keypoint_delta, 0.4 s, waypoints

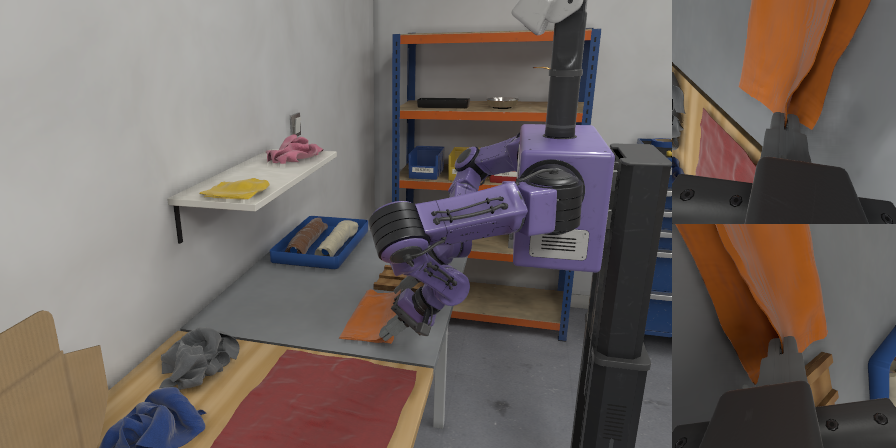R 159 700 1473, -69 71 13, -66 -69 28, 2. L 102 700 1239, -64 71 28, 71 69 -14, 2. Base. Camera 732, -1 32 95, 100 3 0

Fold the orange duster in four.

R510508497492492503499497500 L510508497495495501496494501 B500500500
